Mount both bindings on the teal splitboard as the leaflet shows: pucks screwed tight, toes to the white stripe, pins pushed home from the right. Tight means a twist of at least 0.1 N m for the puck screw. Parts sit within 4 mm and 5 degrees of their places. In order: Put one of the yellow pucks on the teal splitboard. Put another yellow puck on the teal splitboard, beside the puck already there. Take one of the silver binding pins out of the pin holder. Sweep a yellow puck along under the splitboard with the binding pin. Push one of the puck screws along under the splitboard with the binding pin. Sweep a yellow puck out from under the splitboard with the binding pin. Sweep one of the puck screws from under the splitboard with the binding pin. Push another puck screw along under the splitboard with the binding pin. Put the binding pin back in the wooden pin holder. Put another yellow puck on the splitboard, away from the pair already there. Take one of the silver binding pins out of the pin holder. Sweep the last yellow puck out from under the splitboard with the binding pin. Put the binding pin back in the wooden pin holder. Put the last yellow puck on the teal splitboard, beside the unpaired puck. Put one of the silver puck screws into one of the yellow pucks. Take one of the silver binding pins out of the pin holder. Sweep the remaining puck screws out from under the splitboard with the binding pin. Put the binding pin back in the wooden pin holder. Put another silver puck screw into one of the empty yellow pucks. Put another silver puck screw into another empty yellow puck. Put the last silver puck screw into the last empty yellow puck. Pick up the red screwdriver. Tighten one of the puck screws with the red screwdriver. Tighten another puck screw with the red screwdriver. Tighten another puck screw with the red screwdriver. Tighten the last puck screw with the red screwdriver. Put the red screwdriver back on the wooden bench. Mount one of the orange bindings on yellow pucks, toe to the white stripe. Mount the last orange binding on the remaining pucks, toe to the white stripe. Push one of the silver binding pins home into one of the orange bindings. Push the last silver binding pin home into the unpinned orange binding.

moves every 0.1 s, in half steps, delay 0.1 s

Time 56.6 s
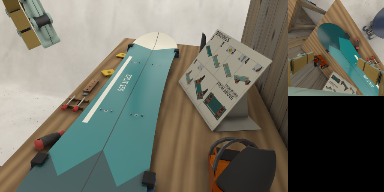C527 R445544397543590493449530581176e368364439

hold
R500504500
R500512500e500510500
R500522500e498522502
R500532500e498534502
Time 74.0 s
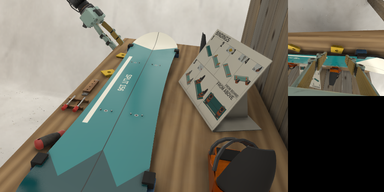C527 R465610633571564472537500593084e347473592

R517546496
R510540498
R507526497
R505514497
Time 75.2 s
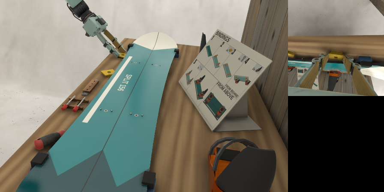C527 R468620632572564472536500593065e353481595

R486492502500500500490
R477476503
R486446498
R508422487500498502500
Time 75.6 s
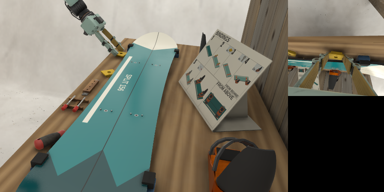C527 R465617632572563473536499593065e351479595

R538424461502496500500
R564436437504494499500
R580454423503492496500
R581462419503490496500
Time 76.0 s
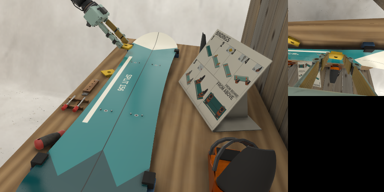C527 R475602623573564476533498594065e351468585

R583474419501490496500
R583484415500490498500
R585496418498490498500
R583506415498490498500
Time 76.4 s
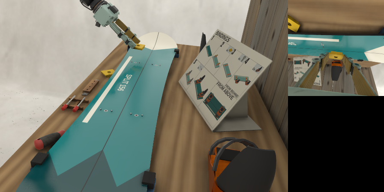C527 R494597603575563482525498597065e361464567

R581520419498490500500
R578528423498490502500
R566530437498490502500
R550528451
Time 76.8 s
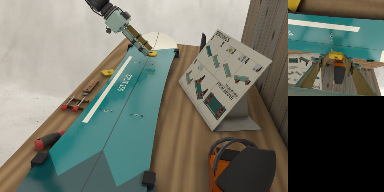C527 R509602589575564485519500598065e370466558

R529516470500496498500
R514510486
R505504497
hold
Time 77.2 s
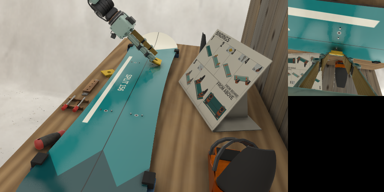C527 R514605583576564488516499599065e375469553

hold
hold
hold
R501516496
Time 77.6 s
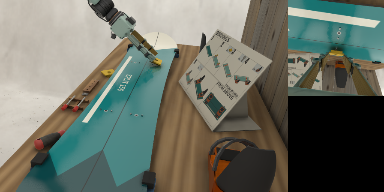C527 R515605583576564487517500599065e375470553

R501530494
R501530494
R500518498
R498512500
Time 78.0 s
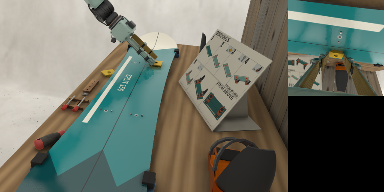C527 R515610582576564487517500599065e377472554

R500512500
hold
R500504500500500502500
hold
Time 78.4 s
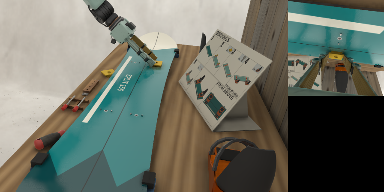C527 R515611582576564487517500599065e378473554

hold
hold
R500504498500500502517
hold
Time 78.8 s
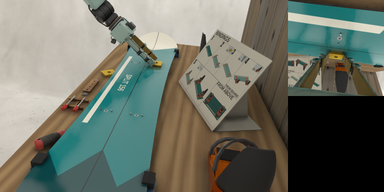C527 R515611582576564487517500599065e378473554

hold
R500502500
hold
hold
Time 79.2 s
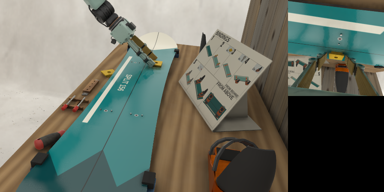C527 R515612582575564487517500599082e378473554

hold
hold
R494474501
R488448502498498500496
R478436499490486502500
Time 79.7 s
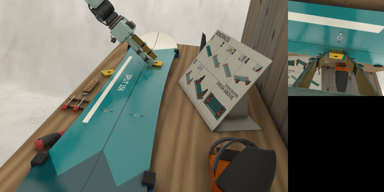C527 R514608582576564487516500599082e377472554

R476450496479472507500
R477470493469458507500
R477490491464452509500
R477500489464448509500
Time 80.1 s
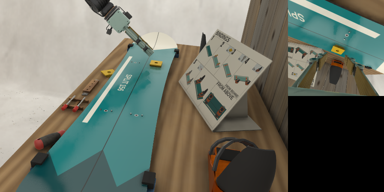C527 R509599582576565494493518598078e371462549

R475502490466446509500
R470502485470444512500
R460502482478446515500
R441502473500456524500
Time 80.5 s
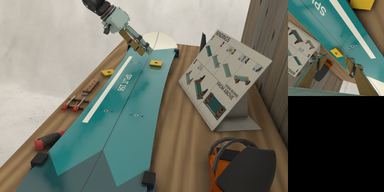C527 R503600579571570506455539580078e369456542

R424504465519466535500
R423504460519464535500
R432506468510454526500
R449506476496446514500
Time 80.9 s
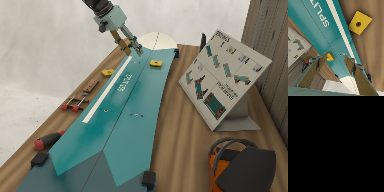C527 R489600572552581529428523565078e366448526

R464504483486442502500
R471504488480440497500
R477504489479438495500
R479502491477438493500
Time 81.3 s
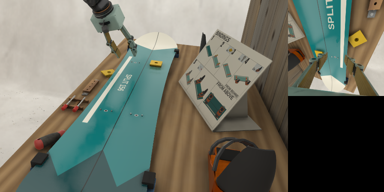C527 R481600569538585538408529527078e367446518

R479502491479440491500
R477500491479440491500
R477502489479440491500
R479502491479440493500
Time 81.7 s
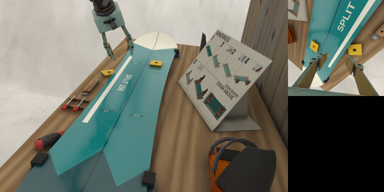C527 R476600567527588538409537479078e368447516

R479502491479440493500
R479502491479440493500
R479500491481438493500
R479500491481440495500
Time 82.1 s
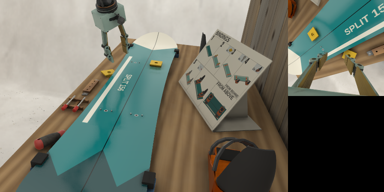C527 R472600564516593534432535436078e369448516

R479502491479440495500
R479500491478440497500
R479500491480438499500
R479502489480438499500
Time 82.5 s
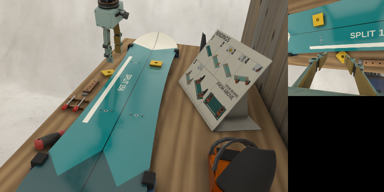C527 R467600562506597525469526408078e369449518

R479502489480440499500
R479502491480440501500
R481502491477440503500
R481502491477440505500
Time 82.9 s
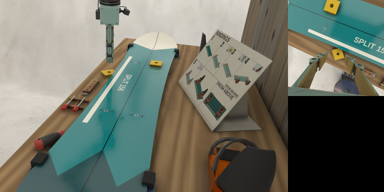C527 R463601560498599512514512402078e370450522

R479500491479442505500
R485500494483456506500
R490502497487472504500
R496502499493486503500
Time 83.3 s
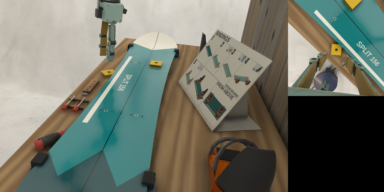C527 R459601558494600497549501413078e370453528

hold
hold
hold
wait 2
R498528500500502500500
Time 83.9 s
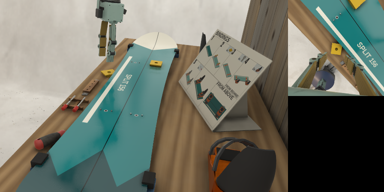C527 R459601558493600495553500415078e371453530

R496554499
R498570500500502500500
R498562498
R498556498
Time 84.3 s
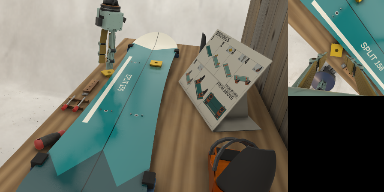C527 R459612558492600495552500414078e374457531

R498546500
R498528500
R500518500
R500508500
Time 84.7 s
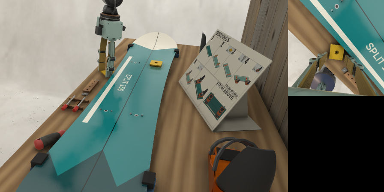C527 R458620558492600495551500414078e378462532

R500504500500500500460
R498500500500500500460
R500500500500500500460
R500498500500500500460
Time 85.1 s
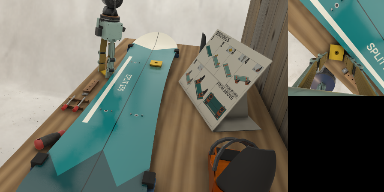C527 R458621558492600495551500414070e378462532

R500500500500500500460
R500500500500500500490
R498498500500500500490
R486492502500500500490
R477480505
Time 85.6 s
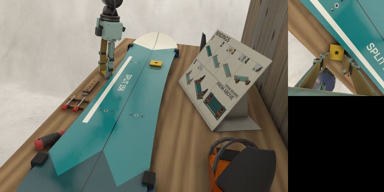C527 R458621558492600495551500414059e377461532

R487454508500496500500
R510434512500488500500
R546444529500470502500
R580472546500452502500
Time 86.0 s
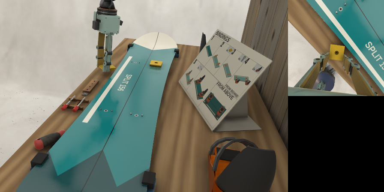C527 R456612559494600495555499416059e373456532

R597494557498440502500
R598494559500438498500
R598494559501438496500
R595494554501442494500
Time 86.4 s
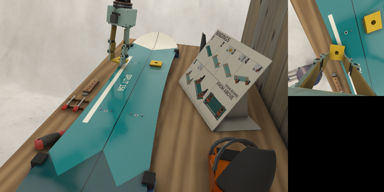C527 R474607570493599492583501444059e382469539

R578496546503450494500
R560496535503462494500
R539498522503476496500
R523502511501488496500
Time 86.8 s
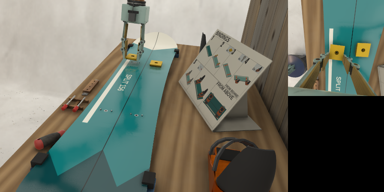C527 R490606579497600491597501477059e390484545

hold
R502500500500498498500
hold
hold
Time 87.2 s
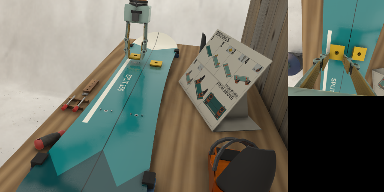C527 R493606581499600491598499483059e390485546

hold
R502516500
R502528500
R502530500
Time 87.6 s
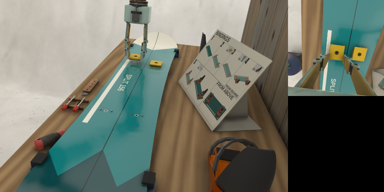C527 R493608581499600491599500483059e391486546

R500518500500498500500
R500512500
R500510500
hold
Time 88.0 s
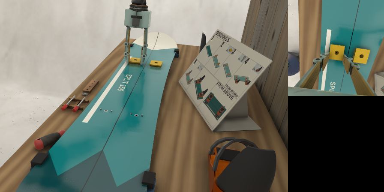C527 R494612581498600491599500484059e392488546

R500502500
hold
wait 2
R500500500500500500517
hold
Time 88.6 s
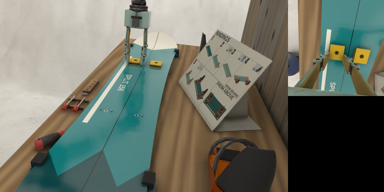C527 R494612581499600491599500484059e392488546

hold
hold
R500494500
R500472502
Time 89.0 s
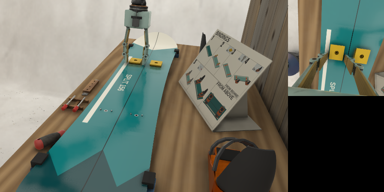C527 R494612581499600491599500484076e392488546

R498446498500500500460
R489434478502500500460
R481442453504500501460
R467466420504500501500
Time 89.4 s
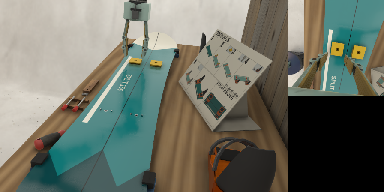C527 R492602578499600491599500484071e389483544

R458490401504500501463
R454502388506502501500
R452502388506502501500
R452500388504500503500
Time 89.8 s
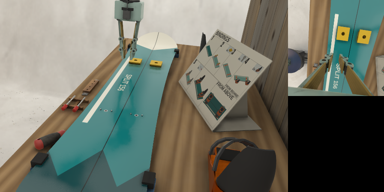C527 R483599557500600496599499483028e382466531

R452502390504500503500
R454502388504500503500
R454502386504500501500
R454504388504500501500
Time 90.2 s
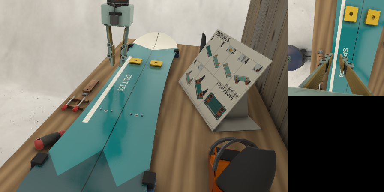C527 R473600533501600500599499483028e375454516

R452504388504500503500
R454502390504500503500
R454502390504500503500
R454502388502500502500
